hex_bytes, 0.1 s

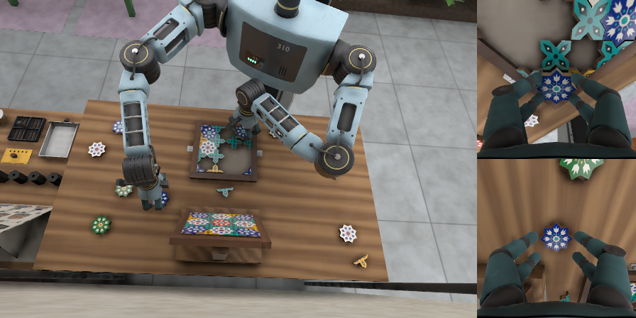R -194 847 252, 0 100 0, -1 0 100, 52, tips 19 -34 131, 19 34 131, -19 34 131, -19 -34 131. L 88 850 506, 0 100 0, -68 0 73, 39, tips 19 28 130, 19 -27 131, -19 -28 131, -19 27 131. Base. Camera 897, 7 91 42, 100 -8 0

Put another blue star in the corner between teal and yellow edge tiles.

7ED7FA7FD8008008008848008008008008008008008008008008008008057F6807800800800C99800800800800800800800800800800800800800800800
